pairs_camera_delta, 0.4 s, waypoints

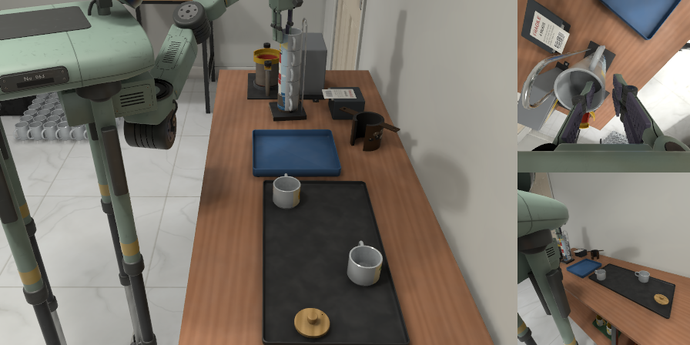R 81 -455 1696, 1 82 57, -83 32 -46, 30. Base. Camera 1674, 1 -83 -56

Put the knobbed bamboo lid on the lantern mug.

position x=-4 y=-23 z=-39 rotation rx=-2.4 ry=+0.6 rz=-0.9
